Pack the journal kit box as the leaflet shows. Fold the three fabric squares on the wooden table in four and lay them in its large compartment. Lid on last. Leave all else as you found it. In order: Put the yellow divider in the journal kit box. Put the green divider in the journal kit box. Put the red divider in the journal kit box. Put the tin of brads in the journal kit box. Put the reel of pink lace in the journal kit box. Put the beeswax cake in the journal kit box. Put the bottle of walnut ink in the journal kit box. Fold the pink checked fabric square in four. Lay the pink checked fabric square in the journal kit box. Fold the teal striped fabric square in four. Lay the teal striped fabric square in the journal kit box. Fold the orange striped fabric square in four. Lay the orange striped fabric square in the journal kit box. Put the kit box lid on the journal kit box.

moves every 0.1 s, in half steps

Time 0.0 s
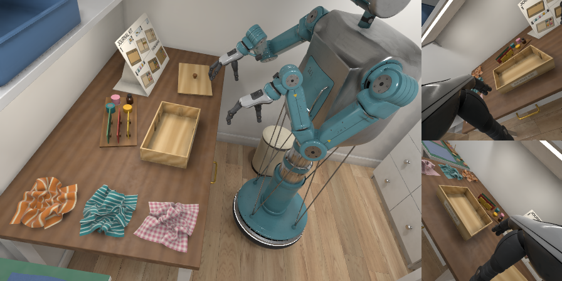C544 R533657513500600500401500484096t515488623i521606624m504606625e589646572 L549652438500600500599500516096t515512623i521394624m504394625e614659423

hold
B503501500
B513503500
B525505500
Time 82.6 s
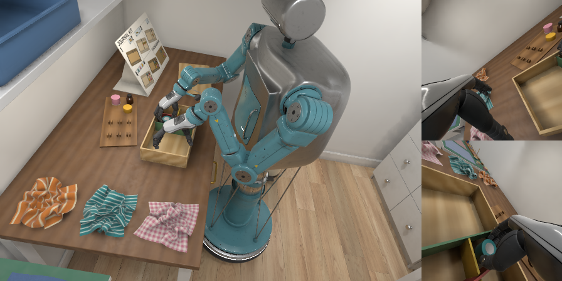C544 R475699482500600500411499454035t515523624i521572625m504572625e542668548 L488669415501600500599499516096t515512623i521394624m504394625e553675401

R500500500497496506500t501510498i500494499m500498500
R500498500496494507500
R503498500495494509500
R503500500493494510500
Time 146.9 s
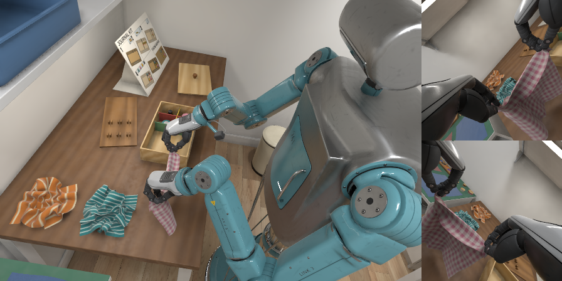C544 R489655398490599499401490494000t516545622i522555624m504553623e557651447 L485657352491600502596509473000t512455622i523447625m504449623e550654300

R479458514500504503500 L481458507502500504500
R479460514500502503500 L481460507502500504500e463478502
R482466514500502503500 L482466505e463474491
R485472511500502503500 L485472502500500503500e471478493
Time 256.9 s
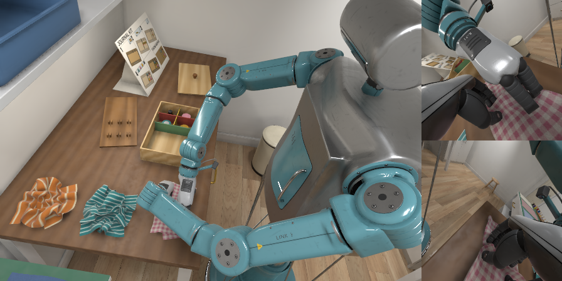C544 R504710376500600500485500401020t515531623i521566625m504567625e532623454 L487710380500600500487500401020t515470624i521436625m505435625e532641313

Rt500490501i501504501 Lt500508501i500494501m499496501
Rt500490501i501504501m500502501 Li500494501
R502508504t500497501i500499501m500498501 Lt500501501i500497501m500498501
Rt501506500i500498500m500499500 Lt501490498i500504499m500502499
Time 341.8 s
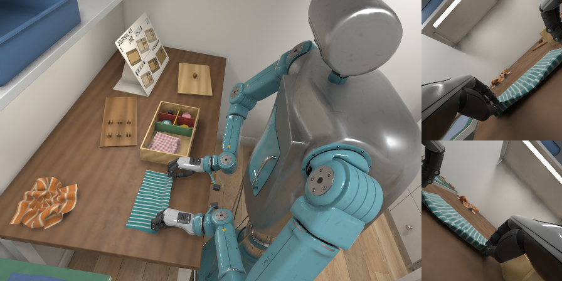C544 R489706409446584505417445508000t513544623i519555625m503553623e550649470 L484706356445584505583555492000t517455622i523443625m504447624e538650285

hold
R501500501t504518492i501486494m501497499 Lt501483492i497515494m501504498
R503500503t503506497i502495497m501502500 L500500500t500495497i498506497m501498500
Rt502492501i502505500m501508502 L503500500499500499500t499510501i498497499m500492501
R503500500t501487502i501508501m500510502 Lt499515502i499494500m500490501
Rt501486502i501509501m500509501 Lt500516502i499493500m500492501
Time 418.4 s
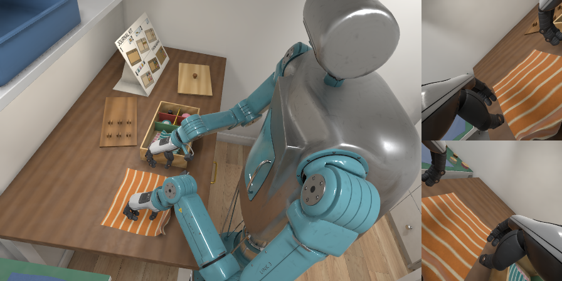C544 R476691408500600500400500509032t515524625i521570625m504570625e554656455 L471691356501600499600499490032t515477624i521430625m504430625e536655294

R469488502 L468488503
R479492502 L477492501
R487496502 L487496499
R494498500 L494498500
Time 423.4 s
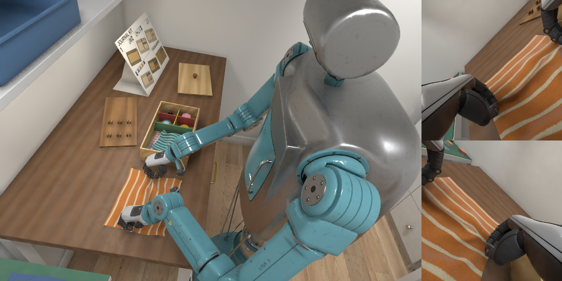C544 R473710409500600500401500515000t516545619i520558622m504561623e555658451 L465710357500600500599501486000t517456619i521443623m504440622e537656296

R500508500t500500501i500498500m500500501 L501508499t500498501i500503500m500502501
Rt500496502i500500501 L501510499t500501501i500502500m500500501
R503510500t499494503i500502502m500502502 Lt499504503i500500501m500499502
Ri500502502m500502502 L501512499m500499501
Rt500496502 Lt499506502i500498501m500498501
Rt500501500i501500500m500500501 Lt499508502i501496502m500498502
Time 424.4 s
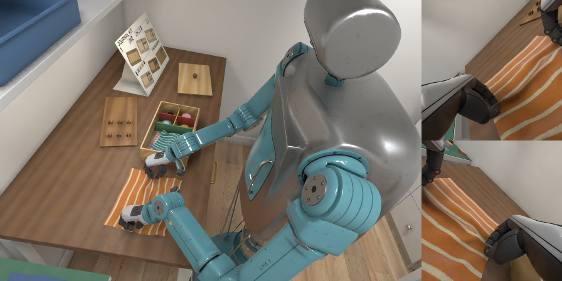C544 R473710408499600500401499515000t516542622i520556623m504559623e555658451 L465710357499600501599501486001t516458622i521443624m504441624e537656296

Rt502516493i500489496m500495498 L503512497499500499500t502482492i500511496m500506498
Rt502517493
R503510500i499489496m500497499 L504510498t502482492i499511496
Rt502517493m500497500 Li499512496m500502499
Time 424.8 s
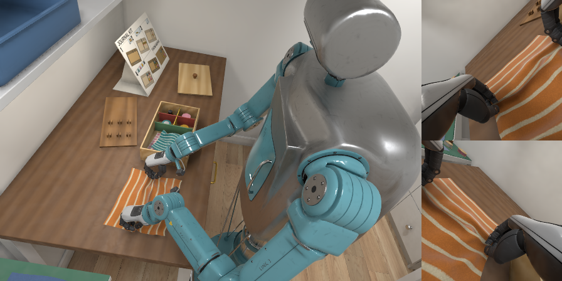C544 R473710408499600500401499515000t516544622i521556624m504555622e555658451 L465710357499600500599501486000t516456622i521443624m504446622e537656296

Rt502517492i499488495 Lm500503499
Ri500487495m500497499 Lt502482492i499513495
Rt502518492
Rm501497499
Rt502518492 Lt502481491i499513495m500503499
Rm500496499
Ri498487495
hold
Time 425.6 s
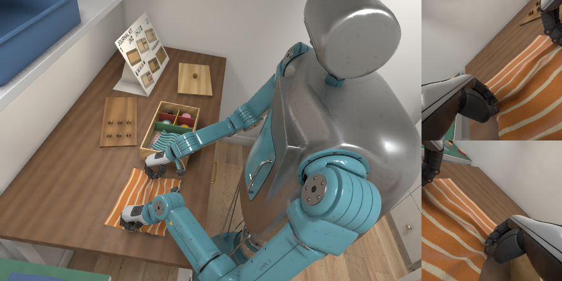C544 R473710409499600500401499515000t516544622i521555624m504554623e555658451 L465710357499600501599501486000t516456622i521443624m504447623e537656296

Ri499486495
Rt503519492
L501510499
R503508500m501496498 L501506499
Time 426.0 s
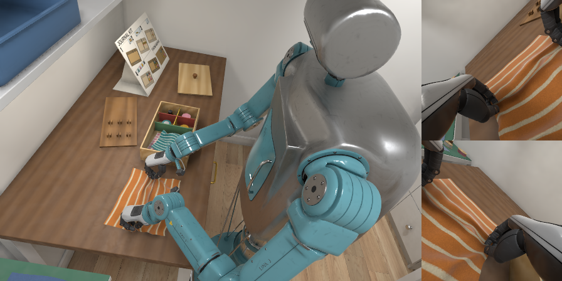C544 R473710409499600500401499515000t516544622i522555624m504554623e555658451 L465710357499600500599501486000t516456622i521443624m504447623e537656296

R503502500t502520491i498486494 L501500499
R501492501 L501490499i499514495
R499478501501500499500 L499476499
R497462500i500485494 L497462500499502499500
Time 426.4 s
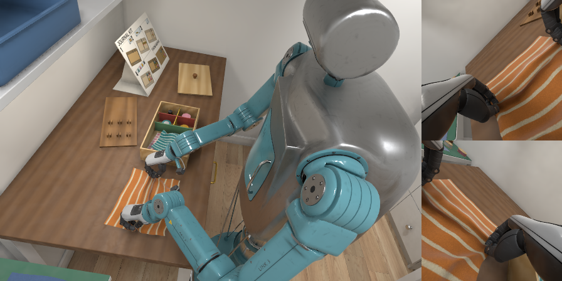C544 R473708409500600500401500515000t515544623i520556624m505553623e555658451 L465708356500600500599500486000t516456622i522444624m504447623e536656296

R494456500 L497456500m501503499
R493454502501500499500 L494456500t502480491
R490454502 L492456500
R486456501500498503500m500495498 L489454501500498503500
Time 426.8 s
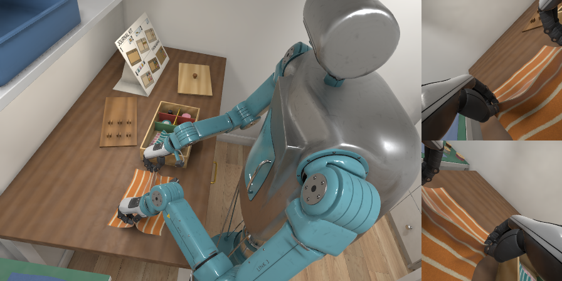C544 R472698409501600501401501515000t516544623i522555625m505554623e552657451 L464698357500600499599500485000t516456622i522443625m505446623e534655295

R483456501500498508500 L486456501500498506500i498514494m500504498
R482458502502496510500 L485458502500498508500
R478460504502496510500 L482458502502496510500i499515494
R475460501502498510500 L479460502502496510500
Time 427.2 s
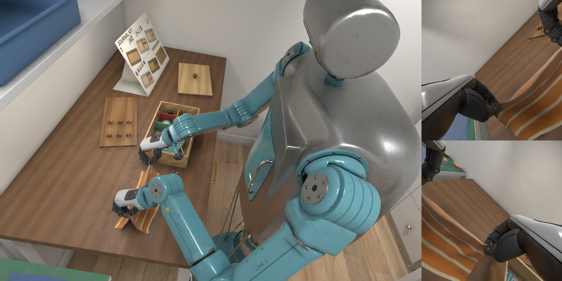C544 R467689409494600501401494512000t516544623i522555625m504553623e550655452 L461689357494600500599506487000t515456622i520443625m505447623e532654295

R475460501502498510500e481490507 L479462502500496508500
R477460501502496510500 L482462502499498510500
R479464502500496508500 L482462502501498511500e486492498
R480470501500498508500 L485470502500498508500
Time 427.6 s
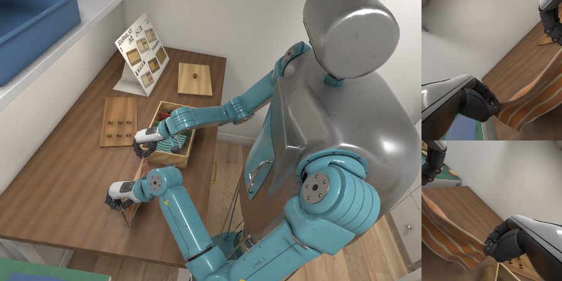C544 R462681410487599502401487510000t516544623i522555625m504553623e546653454 L456680357487599500599513489000t516456623i522444625m505446623e529652296

R484476499 L489478501500498506500
R492486500499498504500 L493486502
R494492500 L496492502501500501500
Ri498485494 L499496501501500501500
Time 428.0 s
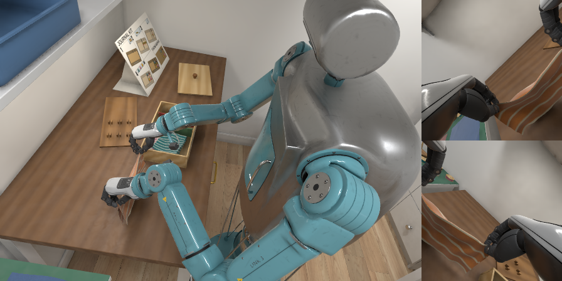C544 R460677410484599502402484509000t516544623i522555625m504553623e545653454 L454677358484599501598516490000t516456623i522444625m505446623e527652297

hold
R500500500t502520490
Rt503521490
hold
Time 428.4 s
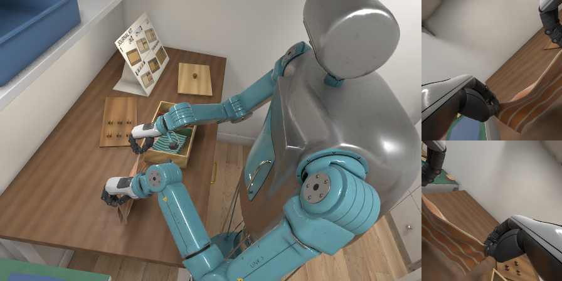C544 R459677410484599502402484509000t516544623i523554625m504553623e545653454 L454677358484599501598516490000t516456623i522444625m505446623e527652297

hold
Ri497485493
hold
hold
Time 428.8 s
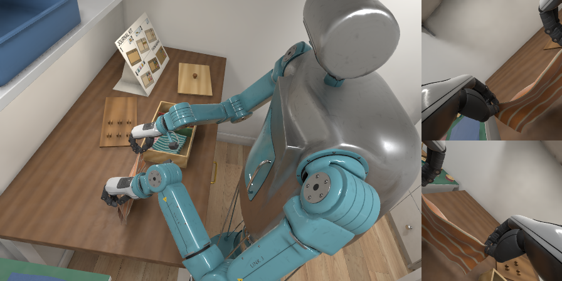C544 R459677410484599502402484509000t514544623i520555625m504553623e545653454 L454677358484599501598516490000t516456623i522444625m505446623e528652297

hold
hold
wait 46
R497502500501500501500 L497502497
R496506502 L494506497
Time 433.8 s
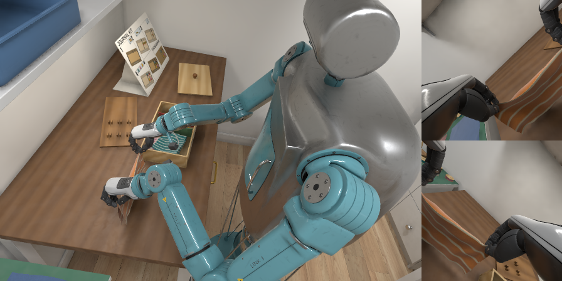C544 R459677410483599502402483509000t514544623i520555625m504553623e544653454 L454677357484599501598516490000t516456623i522444625m505446623e528652296

R492510503 L491510498500500503500
R492516503500500503500 L490516499
R499524501500500506500 L500526497500498506500
R511532499500500508500 L513532498502498507500
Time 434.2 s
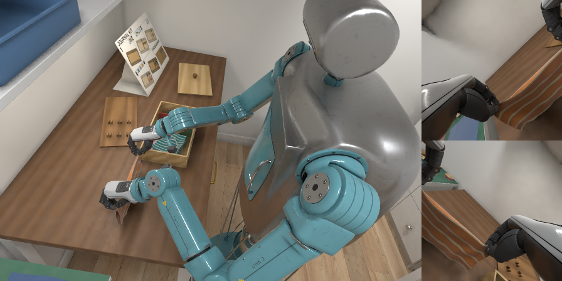C544 R458681410481598503402481509000t514544623i520555625m504553623e546653454 L453681357481598501598519491000t516456623i522444625m505446623e529652296

R524534497501500511500 L524532497502500510500
R531532498499500513500 L530532497501500514500
R534532498501500514500 L534532495501500514500
R535530497502500513500 L535530497501500514500
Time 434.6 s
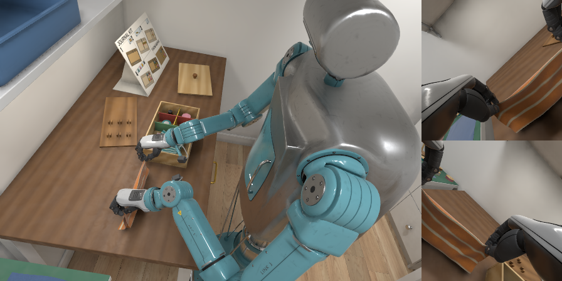C544 R464688410472596503405471509000t514544623i520555625m504553623e555657455 L459688356472596502596528491000t516456623i522444625m505446623e537656293

R535530497502502513500e543510506 L535530497501500514500
R535530497501502514500 L535530497502500513500
R535530497501500514500 L535530497502500513500
R535530497502500513500t504521490 L535530497501500514500e539506487
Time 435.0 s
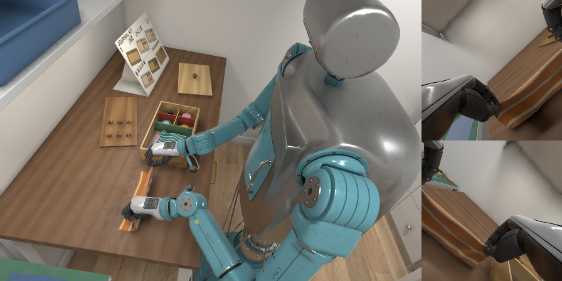C544 R472694409462593504408462509000t514544623i520555625m504553623e564659456 L466694356463593504592538491000t516456623i522444625m505446623e547658291

R535532497502500513500 L535532497501500514500
R535532497501500514500 L534532495501500514500
R534530498501500514500 L535530497502500513500
R534530498502500513500 L535530497502500513500
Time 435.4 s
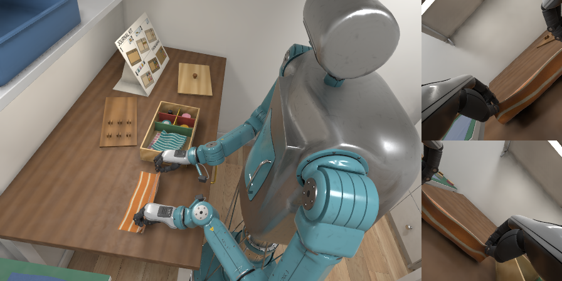C544 R479700409453588505412453509000t514544623i519554625m504553623e574660455 L474700355453588505588547492000t516456623i522444625m505446623e556659289

R532530497502500513500 L532530497501500511500
R532528497501500511500 L531528496501500511500
R530522497500500508500 L527520497499500510500
R524514497500500506500 L525514499500500506500
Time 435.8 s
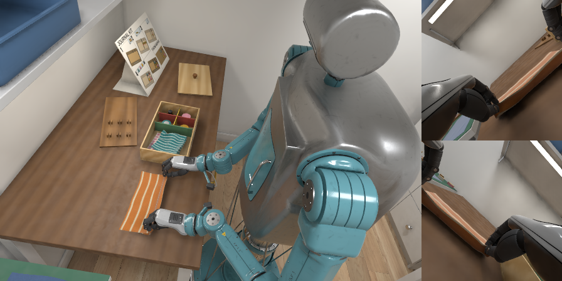C544 R485706408447585506416447508000t514544623i519554625m504553623e581661454 L480705355447585505584553492000t516456623i522444625m505446623e563659289

R515508498502500504500 L517510499500500503500
R510506498500500503500 L510506498500500503500
R506502500
L503500500
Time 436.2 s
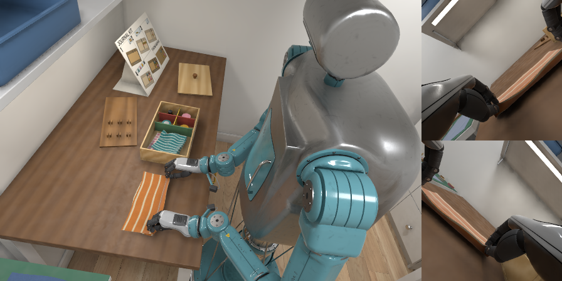C544 R487706408446584506417445508000t514544623i519554625m504553623e583661454 L482706354446584505583555492000t516456623i522444625m505446623e565659289

hold
L500500500
hold
R500500500t503513494i501491496m500499499 L500500500t501488495i498510496m500501500
R500502500500498500500t502498499i501501499m500506501 Lt500502499i499500499m500495501
R501502499t501488502i501508501m500510502 L503500500t499513502i499494501m500491502
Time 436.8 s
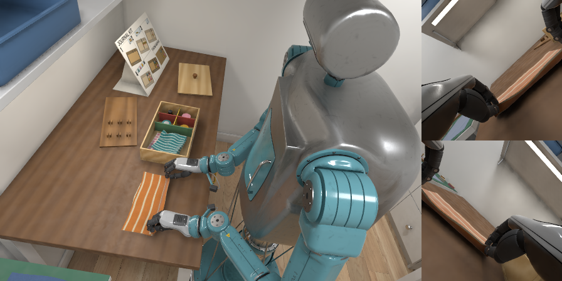C544 R487707408446584505417445508000t514542622i521556624m504556624e583660454 L482706354446584505583555492000t515457622i521443624m504444624e565659289

Rt501487502i500509501m500510502 Lt500514502i500493501m500491502
Rt500488502m500506501 Lt500512502
Rt500495500i500503500 Lt500505500
R501500501t500499500 Lt500501500
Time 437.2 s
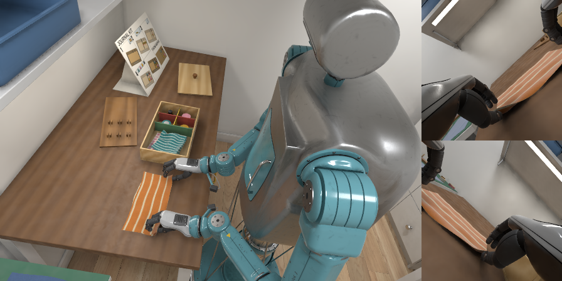C544 R487707408446584505417445507019t515530624i521564625m504564625e583660454 L482706354446584505583555492018t515470624i521436626m504437625e565659289

hold
hold
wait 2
R503496500500500497500t500494500i500506500m500506500 L504498501500500497500t500506500i500495500m500495500
R507492498500500494500 L507492501501500496500i500494500m500494500
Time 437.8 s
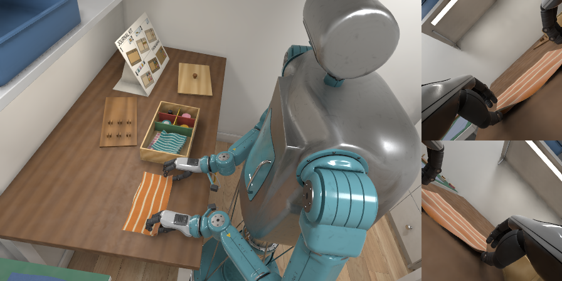C544 R488706408447584505416446508024t515528624i521567625m504567625e583660454 L483706355447585505584553492023t515472624i521434626m504434625e565659289

R513482498500500492500 L514482499500500492500
R515474498498500487500i500501500e504496514 L517476499499500486500
R511468499498502482500e492496515 L510470498499500480500
R501466501497502476500 L501466499497500476500
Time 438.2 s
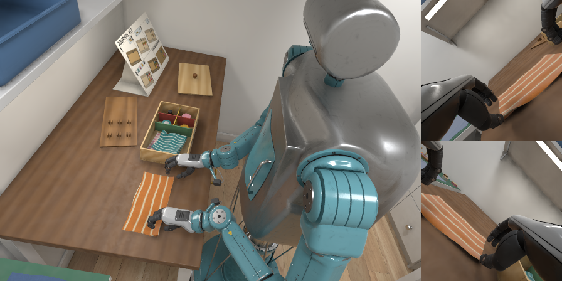C544 R491701407456590504411456509030t515524624i521569625m504570625e584660457 L486701354457590505590543492030t515476624i521431626m504431625e566659287

R490464502497500470500 L490464499497500473500
R484464499497500468500t500497500i500503500m500502500 L485464502497500470500t500503500i500498500m500498500e452500502
R483468498498500469500t500491500i500509500m500508500 L480468504497500468500t500508500i500492500m500492500
R486472498499496472500t500487500i500513500m500512500 L479472505497502470500t500513500i500488500m500487500
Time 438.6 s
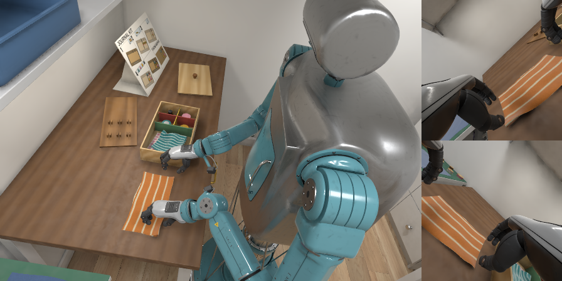C544 R488694407477597503403477509040t515519624i521575625m504575625e575660457 L483694354478597502597523491039t515480624i521426626m504426626e557658287

R491478495499486480500t500490500 L478478510498514479500m500490500
R494484495501476487500i500505500 L476484511497524489500
R495490493501472493500 L474490508497530494500
R497492492503470494500 L472492510497530494500
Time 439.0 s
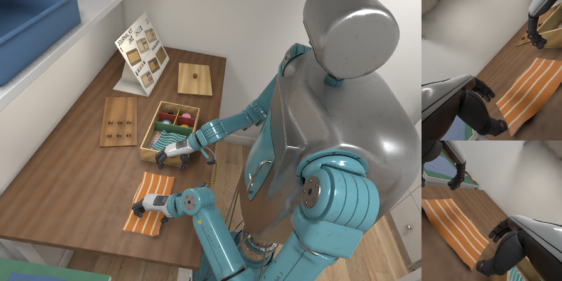C544 R488691406486599500401486492055t515512624i521582625m504582625e568658460 L478691357486599503595514473055t515489624i521418626m504418626e547656286

R498496490503470494500 L471494511497530494500
R497496492500470494500 L471496514497530494500
R497496492500470494500 L471496514497530494500
R498494490503468494500 L471494514498530493500
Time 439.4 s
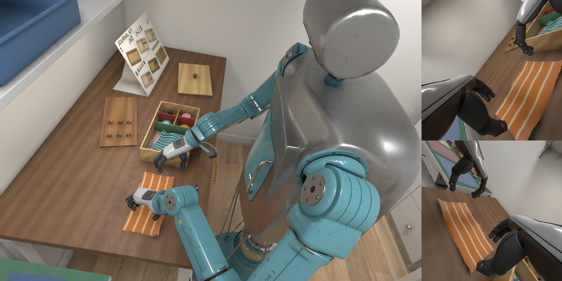C544 R487690404490600499405490470055t515512624i521582625m504582625e563655466 L472690360491600502587509452056t515489624i521418626m504418626e537652285

R498496490503468494500 L471494511500530494500
R498496490501470493500 L471496511498530496500
R498494490501470493500 L472496513497532494500
R498494490503470494500 L471494514497530494500
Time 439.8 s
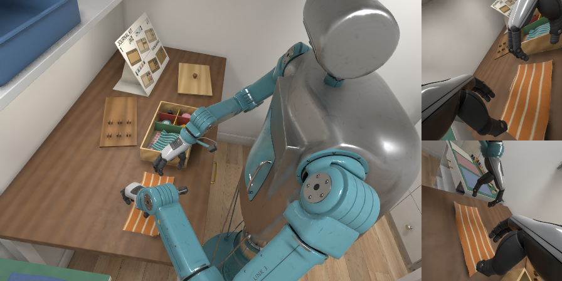C544 R487689402495600499414495449055t515512624i521582625m504582625e557651470 L466689362496600502574505433056t515489624i521418626m504418626e527647284

R497496492503472494500 L472494513497528494500
R498496493500472494500 L475496513497528494500
R500496492500476494500 L478496510498524496500
R498496493501482496500 L482496508500518497500
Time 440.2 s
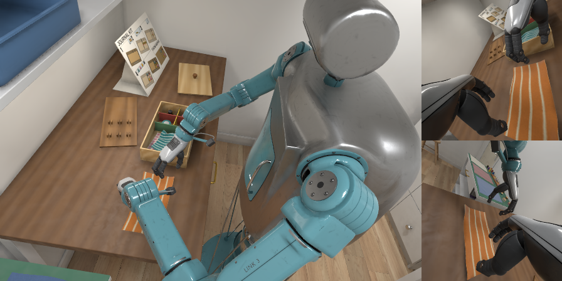C544 R487688400499600500425499433055t515512624i521582625m504582625e551647473 L461688365499600500561501421056t515489624i521418626m504418626e519642286

R500498494500488497500 L487496505500512497500
R500498497501492499500 L492498503500508497500
Re493492505 L496500502500504500500
R500500500
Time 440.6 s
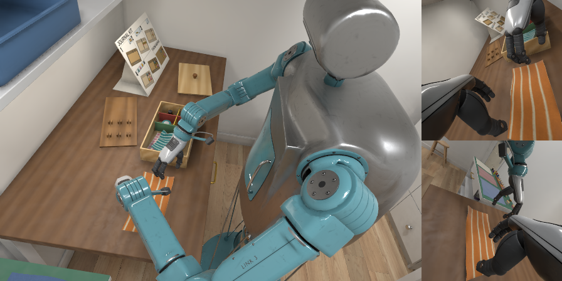C544 R487688399500600500429500430055t515512624i521582625m504582625e548645473 L460688365500600500556500417056t515489624i521418626m504418626e516640288

hold
hold
hold
R500500497500498500500 L501500501500502500500
R500502494500494500500 L503502506500506500500
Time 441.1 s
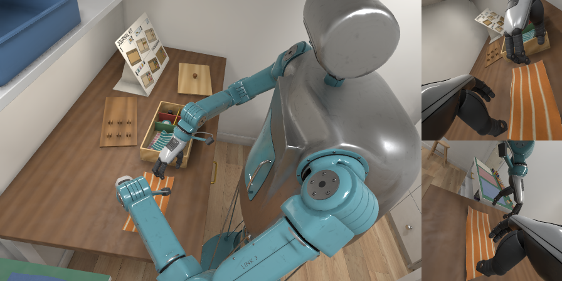C544 R487688399500600500429500429055t515512624i521582625m504582625e548645473 L460688366500600500556500417056t515489624i521418626m504418626e516640288

R498504490500490500500 L503504511500510500500
R498508485499484499500 L502508515500516500500
R498510479499478499500 L504510520500522500500
R496510475499474501500 L507510522500526500500
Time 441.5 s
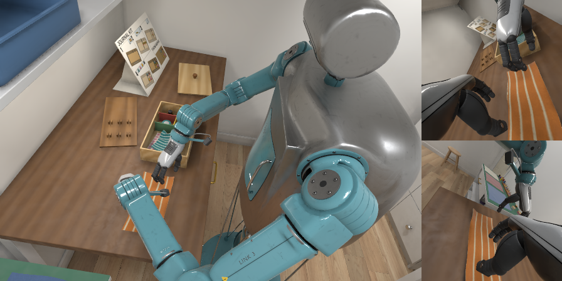C544 R486690395500600500440500420055t515512624i521582625m504582625e545644472 L461690369500600500544500410056t515489624i521418626m504418626e514640290

R497512473499472501500 L507512525500530500500
R497514473500470500500 L507514528500530500500
R497514470500470500500 L507514528500530500500
R497512470500470500500 L507512528500530500500
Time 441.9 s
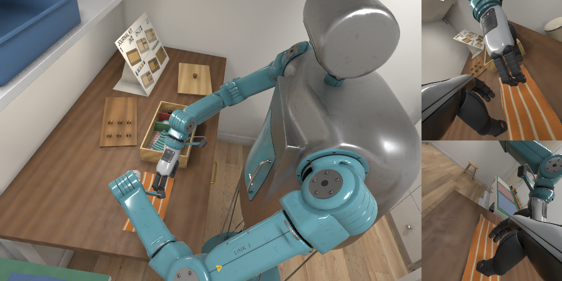C544 R486692389500600500458500409055t515512624i521582625m504582625e540643468 L462693375500600500523500403056t515489624i521418626m504418626e511639295

R497512470500470500500 L507512528500532500500
R496514472500470500500 L508514526500532500500
R496514472500470500500 L507514528500530500500
R497516473499470501500 L506516527500528500500
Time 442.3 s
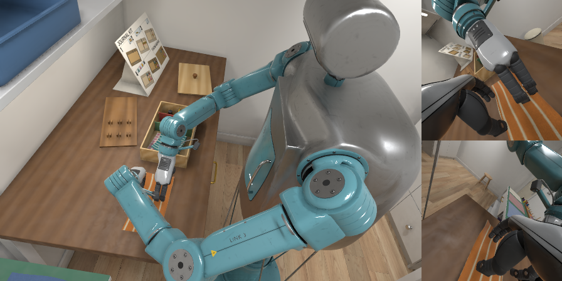C544 R485695383500600500480500402055t515512624i521582625m504582625e534642462 L464696381500600500500500400056t515489624i521418626m504418626e508638303

R499524480500478500500 L504524520500522500500
R498530487500488500500 L505530513500514500500
R501532493500494500500 L503534506
R503532497 L501532501500502500500
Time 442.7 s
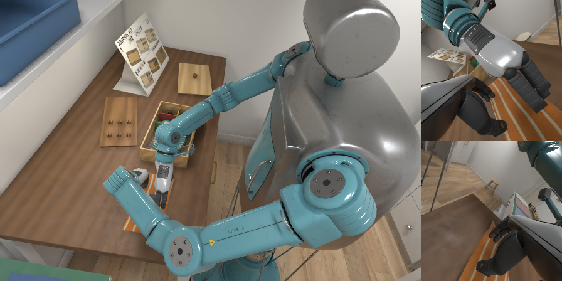C544 R485702381500600500489500401055t515512624i521582625m504582625e532643457 L465702383500600500491500400056t515489624i521418626m504418626e508638310

R500522500 L500522500
R499514501 L500512500
R500506500 L500506500
hold
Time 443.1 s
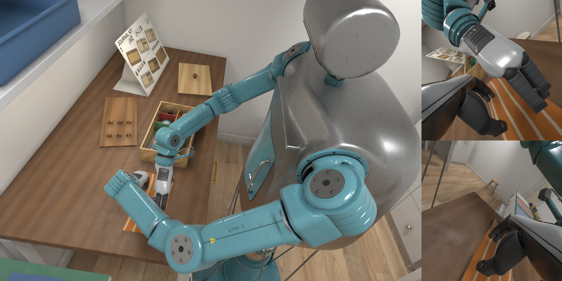C544 R485704381500600500489500401055t515512624i521582625m504582625e532644456 L465705383500600500491500400056t515489624i521418626m504418626e508639311

hold
hold
R500504500 L499502499
R500506500 L499506499
R500508500 L500508500
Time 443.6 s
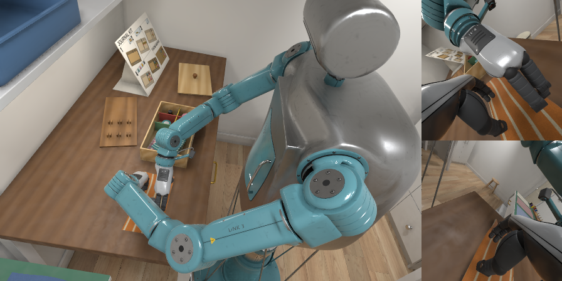C544 R485705381500600500489500401055t515512624i521582625m504582625e532644456 L465705383500600500491500400056t515489624i521418626m504418626e508639312

R500510500 L500510500
R500512500 L499510501
R500512500 L499512501
R500510500 L500512500
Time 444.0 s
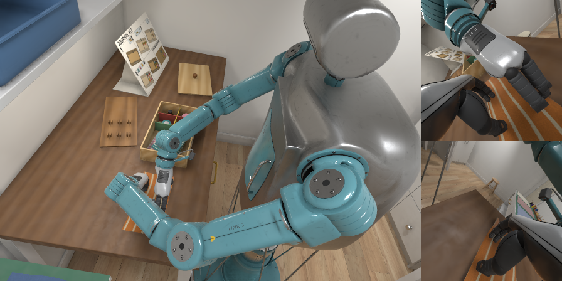C544 R485708381500600500489500401055t515512624i521582625m504582625e533645455 L465708383500600500491500400056t515489624i521418626m504418626e509639313

R500510500 L500512500499500501500
R500510500 L500510500
R500508500 L500508500
R500506500 L500506500
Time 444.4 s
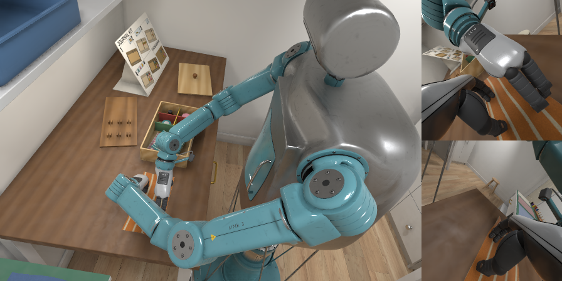C544 R485710381500600500489500401055t515512624i521582625m504582625e533645455 L464710383500600500491500400056t515489624i521418626m504418625e509640314

hold
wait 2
R500504500m500501500 L499504499m499499500
L499506499
R499506501
